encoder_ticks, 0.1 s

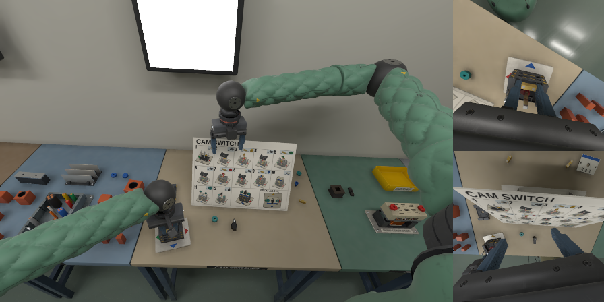R joints 91 63 -96 122 -92 86 -91, 649 -299 1172, 0 0 -100, -50 -87 0, 90. L joints 82 28 -109 111 -106 72 58, 632 -10 969, 0 0 -100, 49 87 0, 29. Torso joints 873. Base. Camera 274 112 1681, 49 -54 -69, -70 -71 5
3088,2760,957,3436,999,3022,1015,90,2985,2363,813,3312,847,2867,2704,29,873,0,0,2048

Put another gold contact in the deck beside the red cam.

3088,2760,957,3436,999,3022,1015,90,2982,2362,812,3309,844,2865,2703,24,873,0,0,2048
